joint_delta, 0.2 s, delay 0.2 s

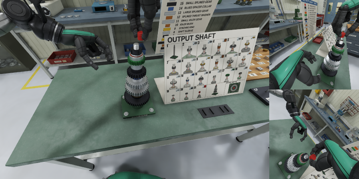R joints 119 29 -68 104 -95 87 -138, 480 25 329, 0 0 -100, 81 58 0, 14, tips 15 32 124, 24 60 126, 6 62 125, -10 43 56, -22 42 51. L joints 106 73 -81 107 125 -58 11, 500 166 223, -30 -53 -79, -87 50 0, 50, tips 15 -14 124, 24 -79 125, 6 -79 125, -10 -40 66, -21 -39 60. Torso joints 156. Base. Camera 192 9 432, 66 9 -75, 11 -99 -3

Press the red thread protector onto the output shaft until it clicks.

R493489490523486493532487t502513496i498492498m500495498r500500500l500500500 L500500500500500500500501t500500500i500500500m500499500r500500500l500500499 B500500500
